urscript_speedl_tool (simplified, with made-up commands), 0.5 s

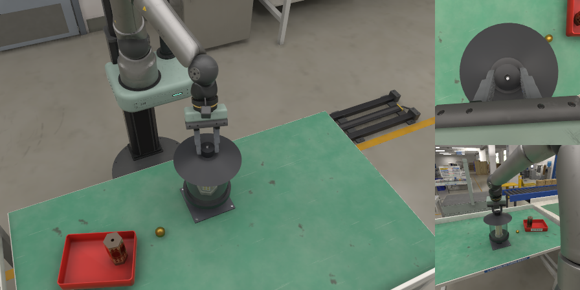R -9 832 701, 6 92 -38, -99 0 -15, 38. Camera 1087, 2 76 65, 100 -2 0

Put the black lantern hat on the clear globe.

speedl(in_tool([-0.003, 0.000, 0.008, 0.00, 0.00, 0.00]), a=5)
rq_move(111)
